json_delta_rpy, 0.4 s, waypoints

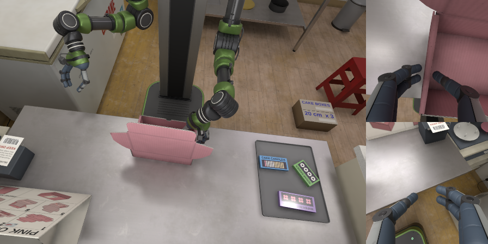R 439 -402 914, 52 -25 -81, -33 -94 8, 36, tips 0 -27 145, 12 26 147, -12 26 147. L 581 122 835, 14 -1 -99, 0 -100 1, 21, tips 0 20 143, 12 -19 145, -12 -19 146. Base. Camera 984 46 1624, -52 2 -85, -9 99 8

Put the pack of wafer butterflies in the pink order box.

{"right": {"position": {"x": -1.0, "y": 0.5, "z": -0.5}, "rotation": {"roll": 0.0, "pitch": 0.2, "yaw": 0.2}, "thumb": {"thumb_x": 0.0, "thumb_y": 0.4, "thumb_z": 0.7}, "index": {"index_x": 0.0, "index_y": -0.7, "index_z": -0.1}, "middle": {"middle_x": 0.0, "middle_y": 0.1, "middle_z": 0.0}}, "left": {"position": {"x": -65.8, "y": 62.2, "z": 76.3}, "rotation": {"roll": -5.0, "pitch": -8.6, "yaw": 4.8}, "grip": 0.60, "thumb": {"thumb_x": 0.0, "thumb_y": 26.9, "thumb_z": 2.5}, "index": {"index_x": 0.0, "index_y": -27.0, "index_z": 1.0}, "middle": {"middle_x": 0.0, "middle_y": -27.0, "middle_z": 1.0}}, "base": {"forward": 0.4, "left": 0.1, "turn_left": 0.0}}
